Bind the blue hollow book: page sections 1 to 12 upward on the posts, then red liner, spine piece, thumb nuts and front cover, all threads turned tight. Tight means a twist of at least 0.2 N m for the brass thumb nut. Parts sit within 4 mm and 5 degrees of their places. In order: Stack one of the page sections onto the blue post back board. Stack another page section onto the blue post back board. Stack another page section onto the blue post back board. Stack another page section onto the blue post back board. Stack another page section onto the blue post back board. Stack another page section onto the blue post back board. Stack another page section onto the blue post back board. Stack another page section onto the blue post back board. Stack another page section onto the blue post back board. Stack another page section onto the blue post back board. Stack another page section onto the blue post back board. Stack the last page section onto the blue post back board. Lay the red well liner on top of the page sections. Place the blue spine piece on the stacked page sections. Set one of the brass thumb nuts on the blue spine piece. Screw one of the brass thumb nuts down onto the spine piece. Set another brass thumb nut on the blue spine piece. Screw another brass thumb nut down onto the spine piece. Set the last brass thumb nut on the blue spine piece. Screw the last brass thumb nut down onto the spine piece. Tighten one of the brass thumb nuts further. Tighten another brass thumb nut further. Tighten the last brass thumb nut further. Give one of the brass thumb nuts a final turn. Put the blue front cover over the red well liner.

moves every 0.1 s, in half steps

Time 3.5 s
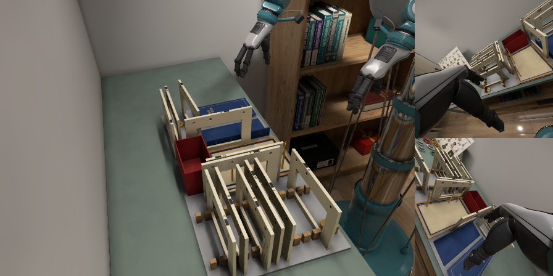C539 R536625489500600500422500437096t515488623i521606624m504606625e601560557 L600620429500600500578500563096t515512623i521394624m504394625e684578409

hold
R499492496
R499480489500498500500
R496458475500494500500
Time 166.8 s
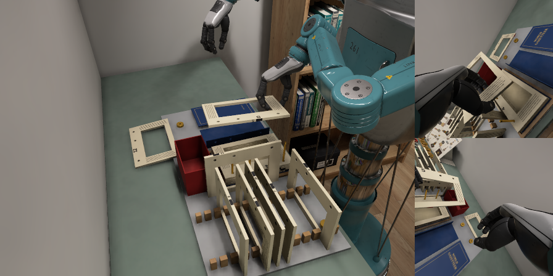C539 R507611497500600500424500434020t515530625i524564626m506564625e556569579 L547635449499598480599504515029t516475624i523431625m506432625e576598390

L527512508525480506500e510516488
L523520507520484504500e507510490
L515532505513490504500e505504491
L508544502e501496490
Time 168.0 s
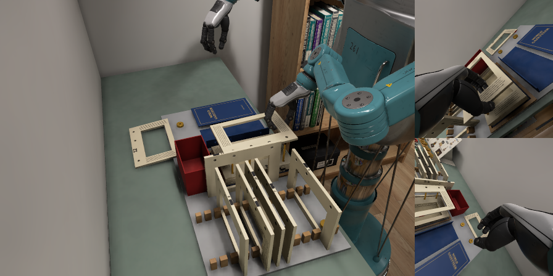C539 R507611497500600500424500434020t515530625i524564626m506564625e556569579 L552654451498600496596504528029t515475624i523431625m506431625e579603387

hold
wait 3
L500500500499502502500
hold
L501500498501502502500
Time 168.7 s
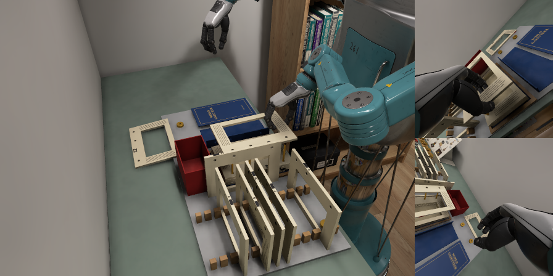C539 R507611497500600500424500434020t515530625i524564626m506564625e556569579 L552654451497600496596504527029t515475624i523431625m506431625e579603387

L501502498
L501504498
L500510500
L500514500
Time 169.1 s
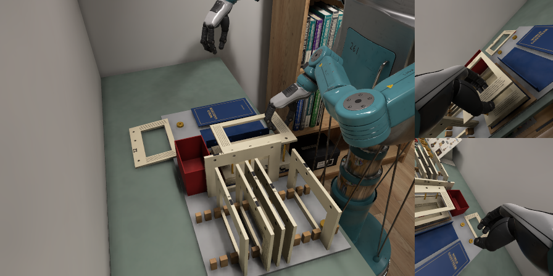C539 R507611497500600500424500434020t515530625i524564626m506564625e556569579 L552655451496600496596504526029t515475624i523431625m506431625e579604386

L500516500
L498514499
L500510500
L500504500
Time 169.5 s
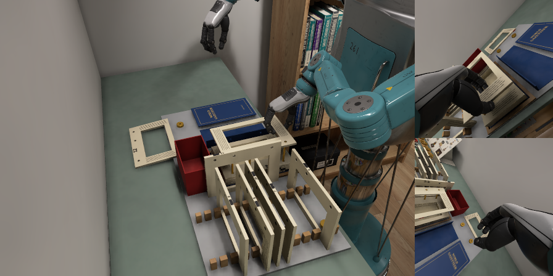C539 R507611497500600500424500435020t515530625i524564626m506564625e556569579 L552658451496600496596504526029t515475624i523431625m506431625e580605387

hold
hold
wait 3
L500508500
L500520500
